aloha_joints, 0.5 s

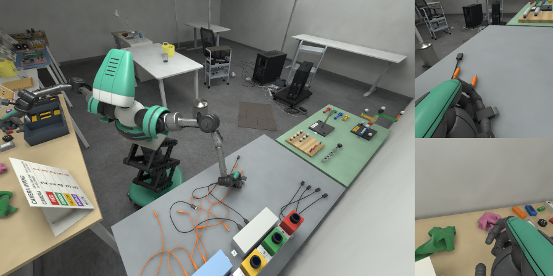R joints 75 112 -43 125 75 -74 95, 437 -468 1108, 45 21 -87, 43 -90 0, 21, tips 17 22 106, 17 72 107, 7 44 75, -10 40 66, -22 39 60. L joints 37 111 -90 88 -97 70 10, 25 740 779, -14 48 -86, 97 24 -2, 6, tips 18 -32 106, 18 -61 108, 6 -45 63, -10 -42 56, -22 -42 51. Torso joints 212. Base. Camera 697 756 1748, -69 -27 -68, -38 92 2
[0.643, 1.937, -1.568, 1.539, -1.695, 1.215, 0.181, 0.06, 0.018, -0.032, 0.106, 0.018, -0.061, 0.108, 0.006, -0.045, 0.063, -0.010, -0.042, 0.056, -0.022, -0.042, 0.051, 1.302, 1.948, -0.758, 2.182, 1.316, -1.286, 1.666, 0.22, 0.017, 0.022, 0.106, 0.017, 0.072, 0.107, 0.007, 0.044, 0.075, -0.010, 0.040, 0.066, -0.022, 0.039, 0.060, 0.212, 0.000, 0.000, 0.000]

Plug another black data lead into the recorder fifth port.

[0.641, 2.094, -1.492, 1.639, -1.665, 1.284, 0.113, 0.00, 0.018, -0.035, 0.104, 0.019, -0.056, 0.106, 0.006, -0.045, 0.062, -0.010, -0.044, 0.056, -0.021, -0.042, 0.050, 1.302, 1.948, -0.758, 2.182, 1.315, -1.286, 1.666, 0.22, 0.016, 0.022, 0.106, 0.016, 0.072, 0.107, 0.007, 0.044, 0.075, -0.010, 0.040, 0.066, -0.021, 0.039, 0.060, 0.212, 0.000, 0.000, 0.000]
